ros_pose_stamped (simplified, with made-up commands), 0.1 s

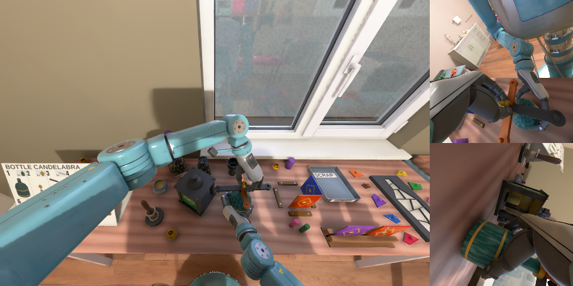R 409 -100 63, 79 -43 -43, 48 88 0, 86, tips 16 -5 124, 21 96 126, 4 96 125. L 411 -104 192, 4 9 -100, 67 73 9, 15, tips 16 -29 124, 21 -60 125, 4 -60 125. Base. Head 0 44. Camera 150 0 649, 72 0 -69, 0 -100 0
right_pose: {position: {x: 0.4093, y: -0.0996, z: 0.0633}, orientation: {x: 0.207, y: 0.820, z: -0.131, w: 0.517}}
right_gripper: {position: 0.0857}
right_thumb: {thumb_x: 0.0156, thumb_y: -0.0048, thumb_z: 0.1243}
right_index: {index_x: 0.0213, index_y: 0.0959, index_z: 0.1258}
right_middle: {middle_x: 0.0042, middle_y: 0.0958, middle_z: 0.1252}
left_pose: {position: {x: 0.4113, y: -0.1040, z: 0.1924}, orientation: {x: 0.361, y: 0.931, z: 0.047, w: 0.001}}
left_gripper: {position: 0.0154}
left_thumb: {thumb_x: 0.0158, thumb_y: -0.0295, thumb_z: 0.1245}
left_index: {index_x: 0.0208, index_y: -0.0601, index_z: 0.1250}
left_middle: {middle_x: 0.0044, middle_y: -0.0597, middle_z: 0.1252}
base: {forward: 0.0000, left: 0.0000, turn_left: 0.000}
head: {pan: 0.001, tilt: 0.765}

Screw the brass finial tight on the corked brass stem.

right_pose: {position: {x: 0.4092, y: -0.1001, z: 0.0635}, orientation: {x: 0.208, y: 0.820, z: -0.131, w: 0.517}}
right_gripper: {position: 0.0708}
right_thumb: {thumb_x: 0.0154, thumb_y: 0.0122, thumb_z: 0.1262}
right_index: {index_x: 0.0211, index_y: 0.0869, index_z: 0.1268}
right_middle: {middle_x: 0.0041, middle_y: 0.0888, middle_z: 0.1252}
left_pose: {position: {x: 0.4094, y: -0.1060, z: 0.1895}, orientation: {x: 0.361, y: 0.931, z: 0.048, w: 0.001}}
left_gripper: {position: 0.0157}
left_thumb: {thumb_x: 0.0159, thumb_y: -0.0284, thumb_z: 0.1245}
left_index: {index_x: 0.0209, index_y: -0.0606, index_z: 0.1255}
left_middle: {middle_x: 0.0045, middle_y: -0.0607, middle_z: 0.1252}
